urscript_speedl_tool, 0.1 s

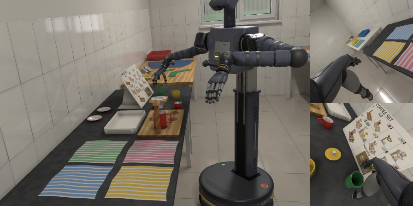R -4 610 2416, 0 100 0, -89 0 -46, 85, tips 15 -3 124, 23 96 126, 6 97 125, -10 40 66, -21 39 60. L 231 423 1291, -14 97 -22, 51 26 82, 96, tips 15 12 123, 21 -104 125, 4 -106 126, -13 -106 122, -28 -104 102. Base. Camera 706, -3 31 95, 100 8 0

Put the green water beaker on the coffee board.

speedl(in_tool([0.002, -0.001, 0.072, 0.00, 0.00, 0.00]), a=5) # right
rq_move(30) # right
set_thumb([0.000, 0.000, 0.000]) # right
set_index([0.000, 0.000, 0.000]) # right
set_middle([0.000, 0.000, 0.000]) # right
set_ring([0.000, 0.000, 0.000]) # right
set_little([0.000, 0.000, 0.000]) # right
speedl(in_tool([0.000, 0.000, 0.000, 0.00, 0.00, 0.00]), a=5) # left
rq_move(1) # left
set_thumb([0.000, 0.000, 0.000]) # left
set_index([0.000, 0.000, 0.000]) # left
set_middle([0.000, 0.000, 0.000]) # left
set_ring([0.000, 0.000, 0.000]) # left
set_little([0.000, 0.000, 0.000]) # left
set_base([0.000, 0.000, 0.00])
